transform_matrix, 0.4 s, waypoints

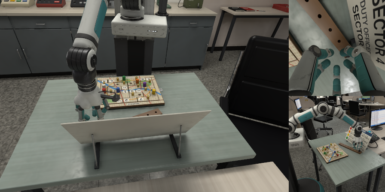R 727 -69 73, 0 0 -100, 50 -86 0, 35, tips 0 -25 147, 24 -8 146, 15 21 147, -15 20 146, -24 -8 146. Base. Camera 1196 141 568, -79 -3 -62, -7 100 4
matrix: 0.864 0.504 -0.003 0.727 0.504 -0.864 0.003 -0.069 -0.001 -0.004 -1.000 0.073; gripper: 0.035; thumb: 0.000 -0.025 0.147; index: 0.024 -0.008 0.146; middle: 0.015 0.021 0.147; ring: -0.015 0.020 0.146; little: -0.024 -0.008 0.146
base: 0.000 0.000 0.000

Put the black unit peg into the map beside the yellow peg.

matrix: 0.856 0.517 0.003 0.758 0.517 -0.856 0.004 -0.074 0.004 -0.002 -1.000 0.062; thumb: 0.000 -0.026 0.147; index: 0.024 -0.008 0.147; little: -0.023 -0.008 0.146
